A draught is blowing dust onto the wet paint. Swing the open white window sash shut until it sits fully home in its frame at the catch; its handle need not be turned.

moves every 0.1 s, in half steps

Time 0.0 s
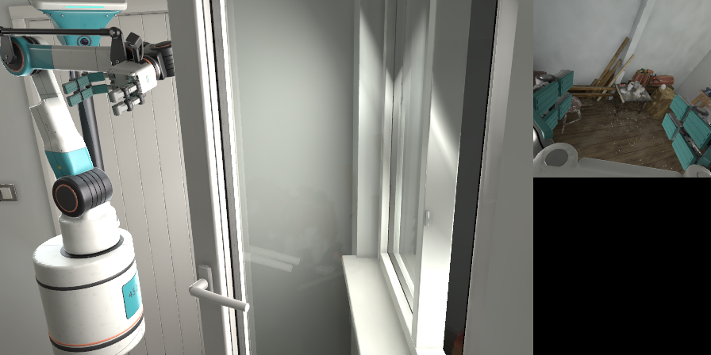C517 R410521469452527417412489547120e329498570

R496498500500500500460
R508504508501500498460
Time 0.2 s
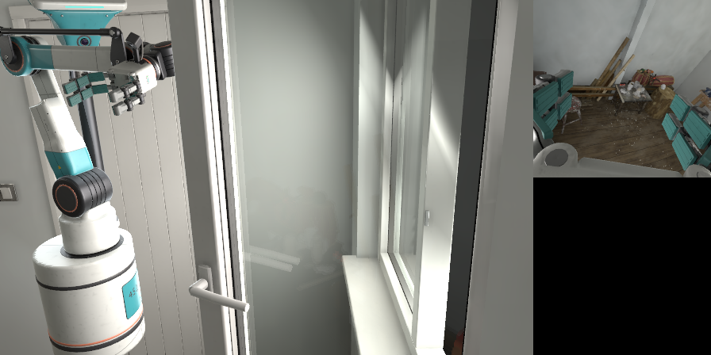C517 R410521469452527417412489547119e329498570

R524514521504500495460
R542528535508500492460
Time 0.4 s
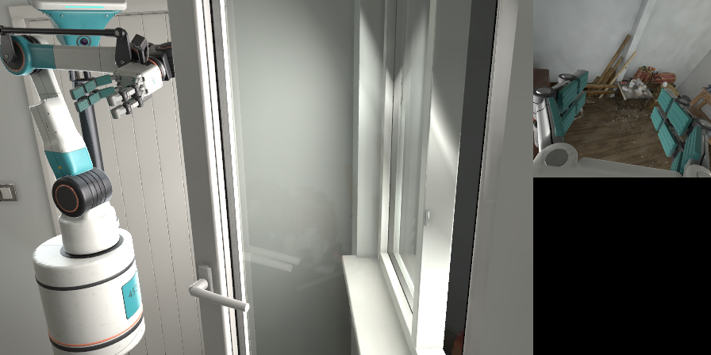C517 R414524472453530417412490546083e330497568

R559540546511500489460
R569548548514500486460
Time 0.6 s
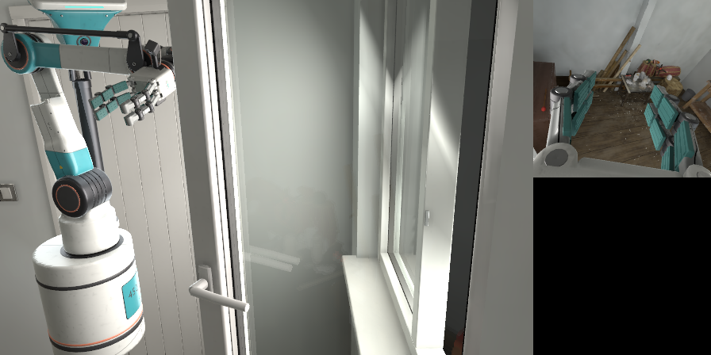C517 R422529478454535418412492546067e334496565

R572556545515500485460
R573564533516500483460
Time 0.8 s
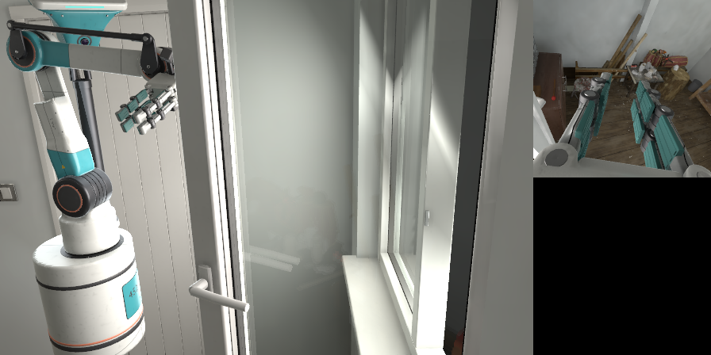C517 R430535482457542420411494545032e339495562

R571570517517500481464
R565574490517500479500
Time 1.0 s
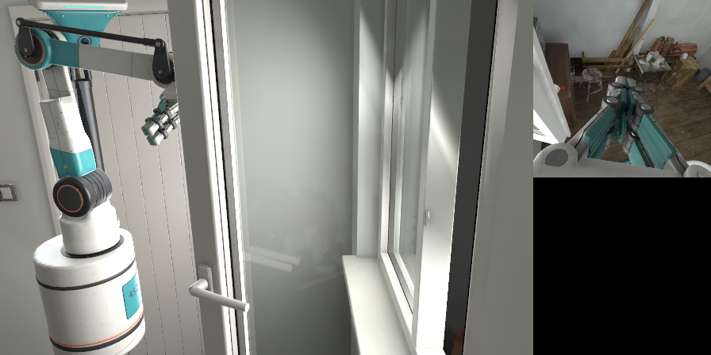C517 R437542483459547422411497545000e346494560

R554576464516498478500
R538574440514494478500
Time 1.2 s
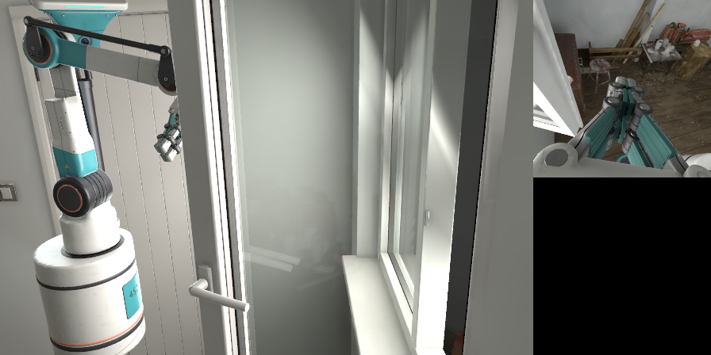C517 R443550480463555425411501545000e352493559

R523568425512492477500
R507558414509492478500
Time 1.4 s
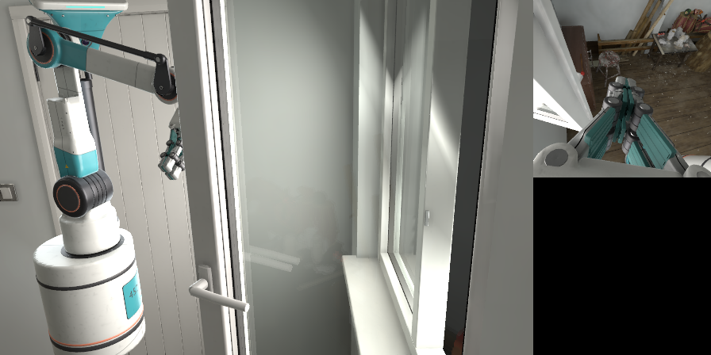C517 R447560469471562427410508542000e355493558

R499552409507490477500
R493550408506486474500
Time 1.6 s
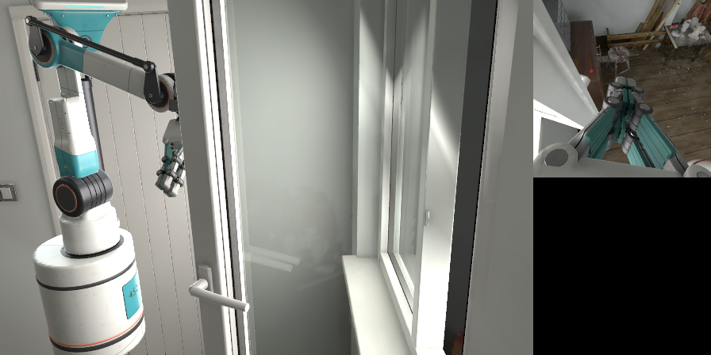C517 R447566459479566428409515539000e356493558

R486546408506484470500
R483540415506482470500
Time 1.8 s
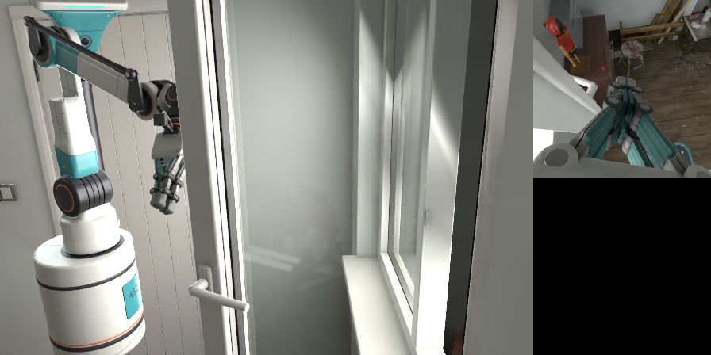C517 R446572449491570429409524535000e356493558

R484536424508480471500
R487528436509480469500
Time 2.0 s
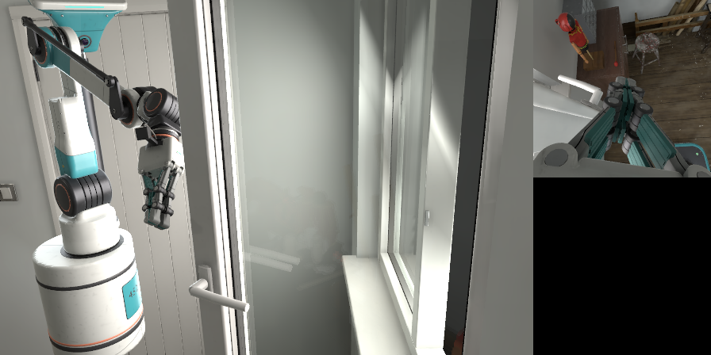C517 R444576440504573431410532529000e356493559

R492522447509480469500
R498516458510480470500
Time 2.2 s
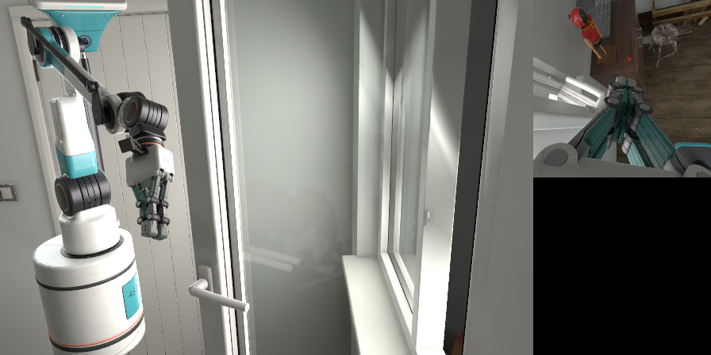C517 R444579435518574435412542524000e356493559

R500510468512480472500
R504506474513480473500
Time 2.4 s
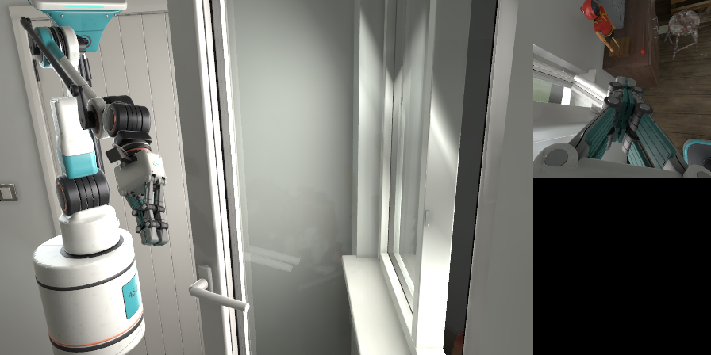C517 R445580432530575441415549519000e357493559

R507504477517480475500
R510500480517480475500
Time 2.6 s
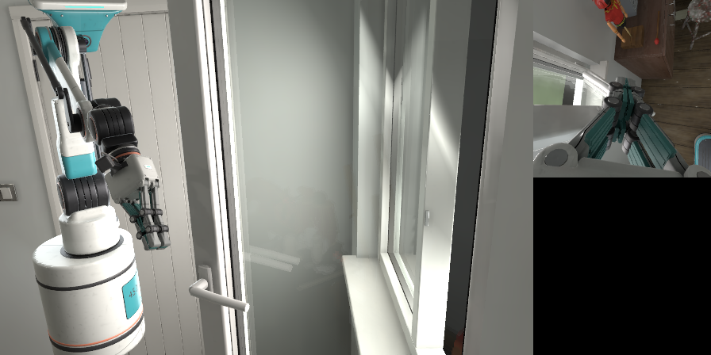C517 R446581429542575449419556517000e358493557

R513498484518480477500
R515496489520480478500
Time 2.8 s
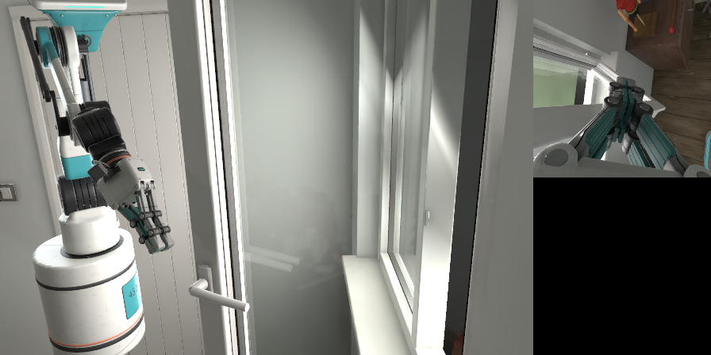C517 R448581427551575458423562515000e360493553

R516496492522480479500
R516496494521478481500
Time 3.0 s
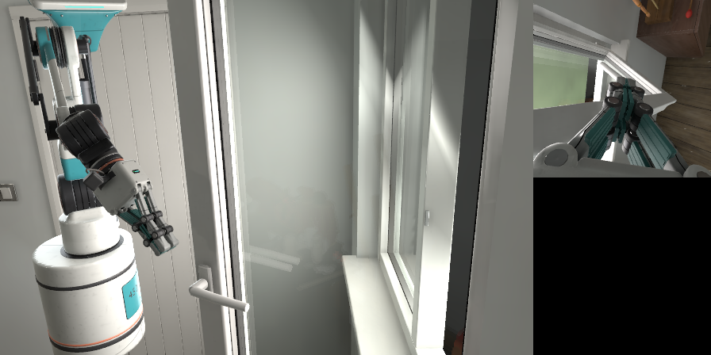C517 R451581426560573468427567515000e362494548

R517496496521478481500
R517496501523478481500
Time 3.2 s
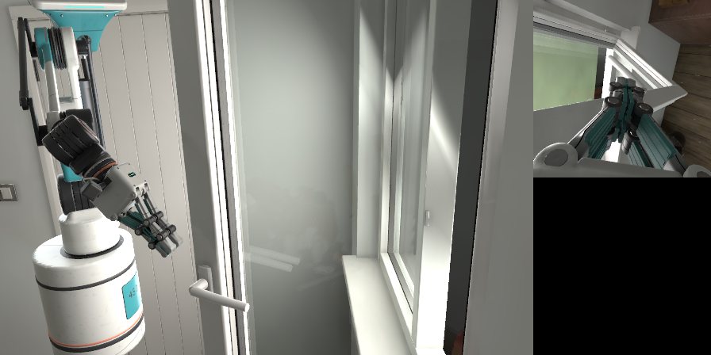C517 R453581426568571479431571514000e364495543

R517496505522478483500
R515498506518482488500
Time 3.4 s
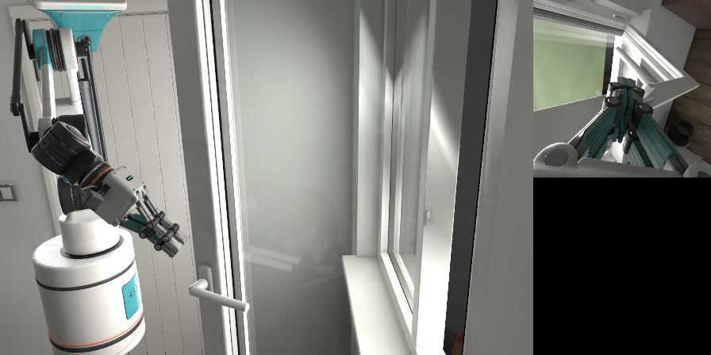C517 R455581426573568491434573515000e366496537

R511498509515486491500
R505496509509492493500
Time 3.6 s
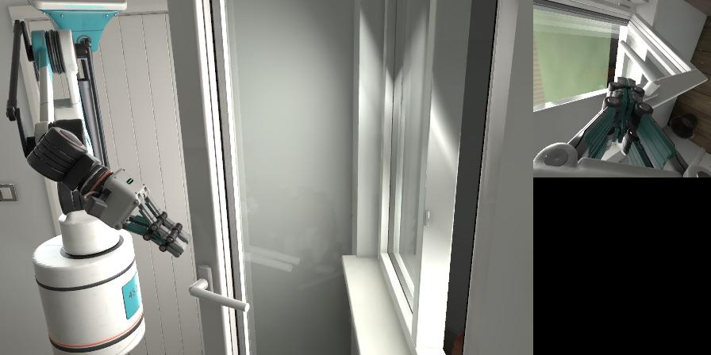C517 R457581426575566496435574515000e368497533

R500496506
hold
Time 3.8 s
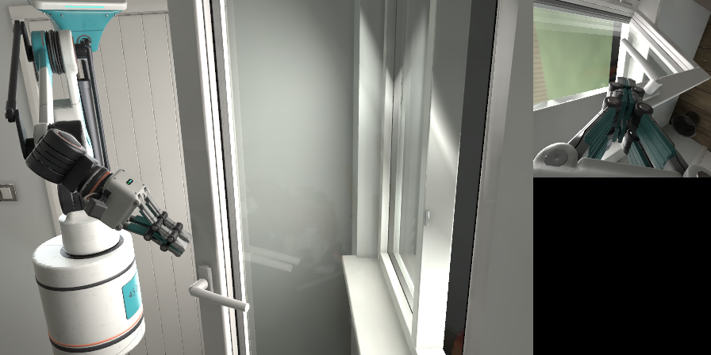C517 R457581427576565498436575516000e368497532

hold
hold
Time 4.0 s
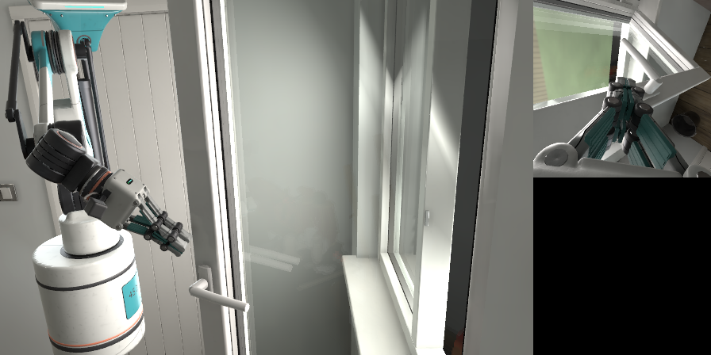C517 R457581427576565498436575516000e368497532

hold
R497496503
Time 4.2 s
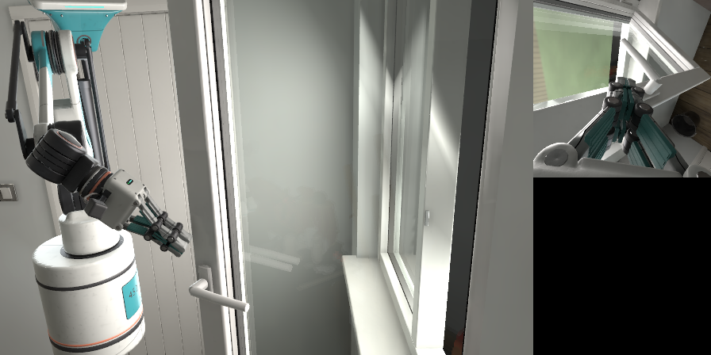C517 R457581427576565498436575516000e368497532

R494494504
hold
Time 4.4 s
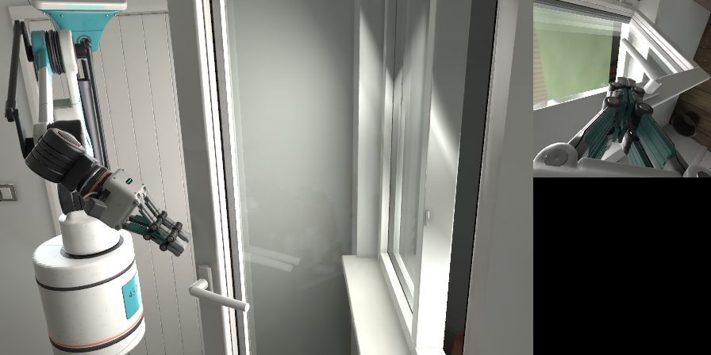C517 R457581427576565498436575516000e368497532

R496496505
hold
hold
